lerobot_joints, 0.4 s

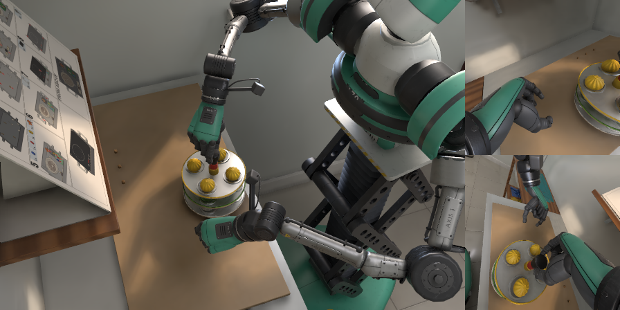R joints 33 59 -39 129 61 -67 9, 396 -134 192, 0 0 -100, 70 71 0, 16, tips 14 25 124, 15 68 125, 6 44 67, -10 40 59, -21 39 53. L joints 34 38 -50 105 48 -54 39, 469 29 112, -13 -40 -91, -95 31 0, 28, tips 15 -17 124, 15 -76 125, 6 -44 74, -10 -40 66, -21 -39 59. Torso joints 378. Base. Camera 718 609 1152, -29 -57 -77, -89 45 0
{"right_j1.pos": 32.8, "right_j2.pos": 59.2, "right_j3.pos": -39.2, "right_j4.pos": 128.6, "right_j5.pos": 61.5, "right_j6.pos": -66.7, "right_j7.pos": 9.4, "right_grip.pos": 17, "right_thumb_x.pos": 14.5, "right_thumb_y.pos": 24.7, "right_thumb_z.pos": 124.3, "right_index_x.pos": 15.4, "right_index_y.pos": 67.9, "right_index_z.pos": 125.4, "right_middle_x.pos": 6.3, "right_middle_y.pos": 43.7, "right_middle_z.pos": 66.7, "right_ring_x.pos": -9.6, "right_ring_y.pos": 40.2, "right_ring_z.pos": 58.9, "right_little_x.pos": -20.9, "right_little_y.pos": 39.2, "right_little_z.pos": 53.3, "left_j1.pos": 34.1, "left_j2.pos": 37.9, "left_j3.pos": -49.6, "left_j4.pos": 105.2, "left_j5.pos": 47.8, "left_j6.pos": -54.1, "left_j7.pos": 39.3, "left_grip.pos": 29, "left_thumb_x.pos": 14.8, "left_thumb_y.pos": -17.3, "left_thumb_z.pos": 124.3, "left_index_x.pos": 15.2, "left_index_y.pos": -76.1, "left_index_z.pos": 125.4, "left_middle_x.pos": 6.5, "left_middle_y.pos": -43.7, "left_middle_z.pos": 74.0, "left_ring_x.pos": -9.6, "left_ring_y.pos": -39.9, "left_ring_z.pos": 65.6, "left_little_x.pos": -21.4, "left_little_y.pos": -38.7, "left_little_z.pos": 59.2, "t1.pos": 377.6, "forward.pos": 0.0, "left.pos": 0.0, "turn_left.pos": 0.0}

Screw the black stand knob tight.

{"right_j1.pos": 32.6, "right_j2.pos": 45.7, "right_j3.pos": -45.0, "right_j4.pos": 135.1, "right_j5.pos": 24.3, "right_j6.pos": -97.6, "right_j7.pos": 63.4, "right_grip.pos": 1, "right_thumb_x.pos": 15.5, "right_thumb_y.pos": 33.8, "right_thumb_z.pos": 122.2, "right_index_x.pos": 16.4, "right_index_y.pos": 57.0, "right_index_z.pos": 123.4, "right_middle_x.pos": 6.3, "right_middle_y.pos": 43.7, "right_middle_z.pos": 63.7, "right_ring_x.pos": -9.6, "right_ring_y.pos": 41.2, "right_ring_z.pos": 56.9, "right_little_x.pos": -20.5, "right_little_y.pos": 39.9, "right_little_z.pos": 52.4, "left_j1.pos": 34.1, "left_j2.pos": 37.8, "left_j3.pos": -49.6, "left_j4.pos": 105.2, "left_j5.pos": 47.8, "left_j6.pos": -54.1, "left_j7.pos": 39.3, "left_grip.pos": 28, "left_thumb_x.pos": 14.8, "left_thumb_y.pos": -17.2, "left_thumb_z.pos": 124.3, "left_index_x.pos": 15.2, "left_index_y.pos": -76.1, "left_index_z.pos": 125.3, "left_middle_x.pos": 5.7, "left_middle_y.pos": -43.7, "left_middle_z.pos": 73.8, "left_ring_x.pos": -9.6, "left_ring_y.pos": -39.9, "left_ring_z.pos": 65.7, "left_little_x.pos": -20.6, "left_little_y.pos": -38.6, "left_little_z.pos": 58.6, "t1.pos": 377.6, "forward.pos": 0.0, "left.pos": -0.1, "turn_left.pos": 0.0}
